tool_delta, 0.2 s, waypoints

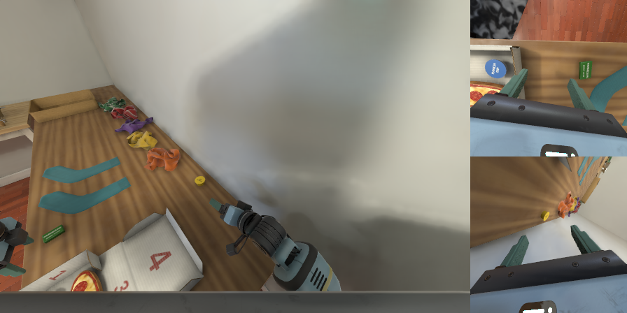R -42 500 305, -59 44 67, -70 -70 -15, 85. L -623 524 155, -17 98 -1, -50 -8 86, 80. Base. Head 0 41. Camera 639, 0 66 75, 100 0 0

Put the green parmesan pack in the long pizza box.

R500500500 L508557510502488483505 E500501
